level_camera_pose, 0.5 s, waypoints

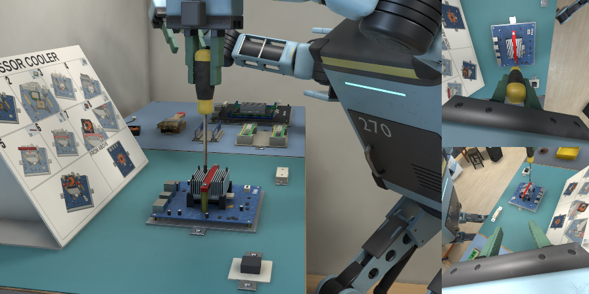R -72 84 1094, 32 70 -64, -89 0 -45, 54. L -25 107 772, 0 100 -3, 89 -1 -45, 29. Base. Camera 348, 0 28 96, 100 -1 0
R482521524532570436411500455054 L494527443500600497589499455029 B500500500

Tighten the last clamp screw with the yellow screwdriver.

L495527450502600499584499554000
